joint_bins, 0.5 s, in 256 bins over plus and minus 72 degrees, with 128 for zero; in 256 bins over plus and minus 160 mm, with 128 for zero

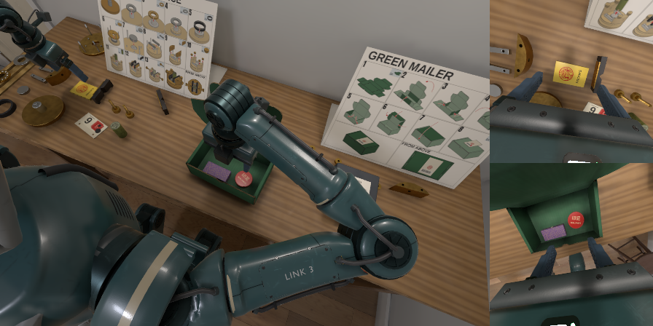R joints 98 57 -75 130 105 -103 81, 332 -203 163, 4 0 -100, -10 -99 0, 61. L joints 123 79 -122 102 -88 79 -159, 443 442 90, 18 1 -98, -1 -100 -1, 104. Torso joints 293. Base. Camera 117 -306 648, 41 14 -90, 39 -92 3

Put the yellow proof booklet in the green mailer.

128 128 128 128 128 128 128 141 112 127 124 129 121 109 132 233 128 128 128 128
